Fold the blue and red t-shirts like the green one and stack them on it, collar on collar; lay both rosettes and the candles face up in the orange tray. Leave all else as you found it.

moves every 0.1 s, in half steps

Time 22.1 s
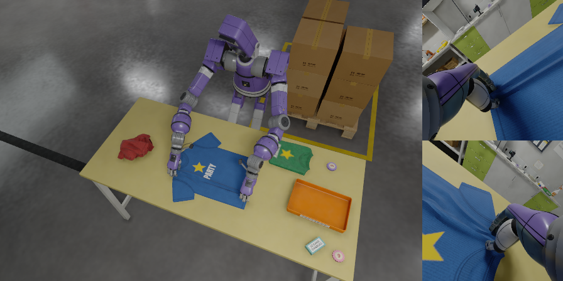C555 R428861450500600499463499407024t515530624i521567625m504570625r488566622e446808547 L526861410500600500537500593020t516468623i521434624m504432624r488435622e578807494

Rt502520494i500488497m500494499 Lt501486496i500509498m500505499
Rt502522492i500486496m500493498r500498500 Lt502482493i500511497m500506498r500502500
Rt502518492i499488496m500494498r500497500 Lt501483493i500510497m500506498
Rt501513495i499490497m500495499r500497500 Lt501487495i499510497m500506499r500503500
Rt501514494i499489496m500496499r500497500 Lt501487495
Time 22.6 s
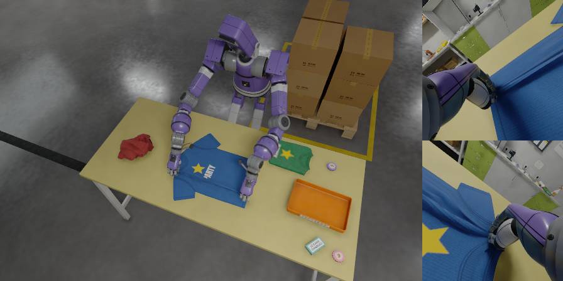C555 R428861450500600500463500407001t516545620i520560624m504562623r487562622e446808547 L526861411500600500537500593000t517455620i521440623m504440623r488438622e578807494

Rt502515493i500487496m500495499r500497500 Lt501485493i499513496m500505499r500503500
Rt502516492i500486495m500495498r500497500 Lt502484493i500514496m500506499r500503500
Rt502517492i500485495m500494499r500497500 Lt502483492i500515495m500506498r500503500
Rt502518491i499485494 Lt502482491m500506498r500503500
Ri499484494m501494498r500498500 Lt502481491i499516494m500507498r500503500
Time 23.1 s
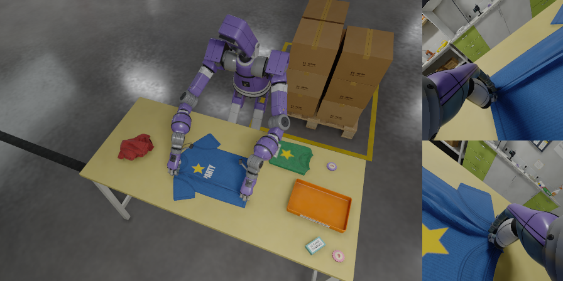C555 R428861450500600500463500407000t516545620i520560624m504560624r487559622e446808547 L526861410500600500537500593000t517456620i521441624m504442623r488443622e578807494

Rt502519491i499483494r500498500
Lt502480491
Rt502520491m500494498r500498500 Lt502479490i499517493m501507497r500502500
Rt502521490i500483493m500493498
Ri500482493r500498499 Li499518493m500508497
Li500518493
Rt502521489i499481493m500493497r500498500
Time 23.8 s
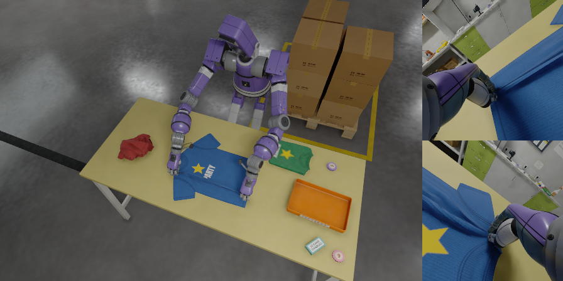C555 R428860450500600499463500407000t517545621i521559625m504559624r487556622e446808547 L526861411500600500537500593000t516455621i521441625m504443624r488446622e578807494

Rt502522489 Lt503478489i500519493r500501500
Rm500492497 Lm501508497
Ri498481492r500498499
Lt502477488i499519492m501509496r500501500
Rt502523488i499480492 Lt502476488
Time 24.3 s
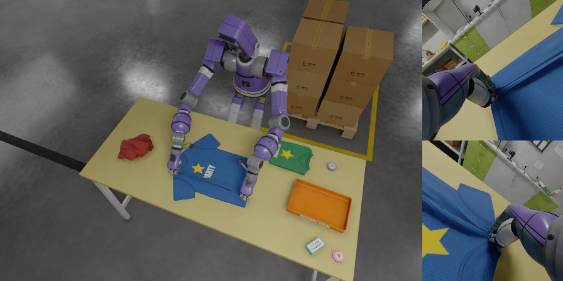C555 R428860450500600499463499407000t516545621i519559625m504558625r487554621e446808547 L526861410500600500537500593000t517456622i523442625m504444625r488447622e578807494

hold
hold
R498494502 L500494500r500501500
R498482504m501492497 L500480502e514492497
R500466504 L502464504e520488495
R500452506t503524488 L504452508
